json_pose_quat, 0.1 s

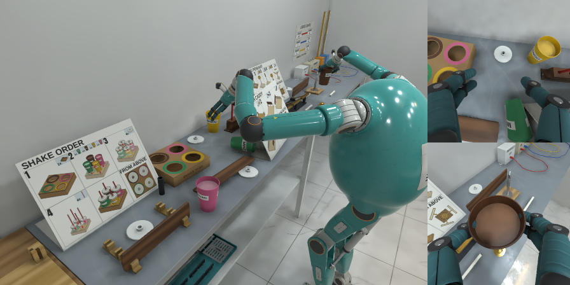R 595 -603 234, 61 -44 -66, -58 -81 1, 71, tips 0 -47 146, 12 42 147, -12 41 147. L 553 382 204, 57 15 -81, 29 -96 3, 78, tips 0 48 146, 12 -47 147, -12 -47 147. Base. Camera -397 1184 722, 68 -56 -48, -64 -77 0
{"right": {"position": [0.595, -0.603, 0.234], "rotation": [0.131, 0.867, -0.277, 0.393], "gripper": 0.071, "thumb": [0.000, -0.047, 0.146], "index": [0.012, 0.042, 0.147], "middle": [-0.012, 0.041, 0.147]}, "left": {"position": [0.553, 0.382, 0.204], "rotation": [0.030, -0.941, -0.145, -0.306], "gripper": 0.078, "thumb": [0.000, 0.048, 0.146], "index": [0.012, -0.047, 0.147], "middle": [-0.012, -0.047, 0.147]}, "base": [0.000, 0.000, 0.000]}

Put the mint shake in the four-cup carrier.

{"right": {"gripper": 0.057, "thumb": [0.000, -0.026, 0.144], "index": [0.012, 0.024, 0.145], "middle": [-0.012, 0.024, 0.145]}, "left": {"position": [0.545, 0.370, 0.186], "rotation": [-0.003, -0.955, -0.165, -0.245], "gripper": 0.085, "thumb": [0.000, 0.051, 0.146], "index": [0.012, -0.051, 0.146], "middle": [-0.012, -0.051, 0.147]}}
